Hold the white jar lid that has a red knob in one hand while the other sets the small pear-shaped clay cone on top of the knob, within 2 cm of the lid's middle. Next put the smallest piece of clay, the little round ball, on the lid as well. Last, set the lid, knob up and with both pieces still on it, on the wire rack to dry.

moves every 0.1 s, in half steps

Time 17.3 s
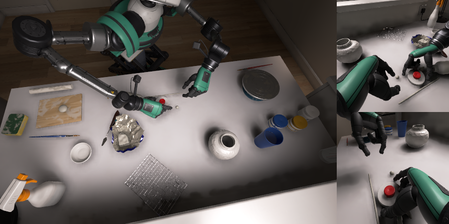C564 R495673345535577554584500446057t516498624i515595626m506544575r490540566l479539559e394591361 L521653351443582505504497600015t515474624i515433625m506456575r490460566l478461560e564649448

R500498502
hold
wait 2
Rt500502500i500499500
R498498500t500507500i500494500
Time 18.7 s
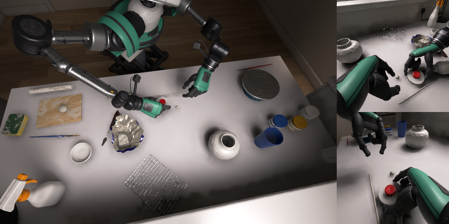C564 R495672345535577554584500446042t515508625i515587625m506544570r490540563l479539556e394591361 L521653351443582505504496600015t515474624i515433625m506456575r490460566l478461560e564649448

R502472498t501509500i501491500m500500497r500500497l500500498
R518468480500504500500m500500497r500500497l500500498
R537470461500506500500 L498500500
R551478445500508500500m500500497r500501497l500501498 L484506495
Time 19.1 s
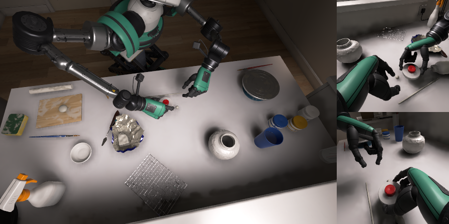C564 R500666339536577553582500443042t515508625i515587625m506544567r490540560l479540554e397588361 L521653351443582505504496600015t515474624i515433625m506456575r490460566l478461560e564649448

R558482435500510500500 L465514491
R562482428500510500500m500500497l500501498 L442522485
R562482430500510498500m500501498r499501498l500501498 L422528479
R557484437500510498500e557494467 L408534476e482490474
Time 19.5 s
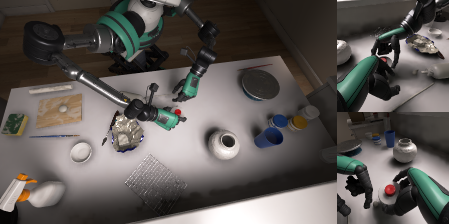C564 R513662324540577551578500438043t515508625i515587625m506544563r490541557l478541551e408588351 L507658347443582505504496600015t515474624i515433625m506456575r490460566l478461560e560651444

R549486443500510500500e558486477 L404536476e492466475
R538488458498508500500m500501499r500502499e543490484 L410532478e492454473
R526492474 L418530479e488452473
R511494485 L438524483e488458477
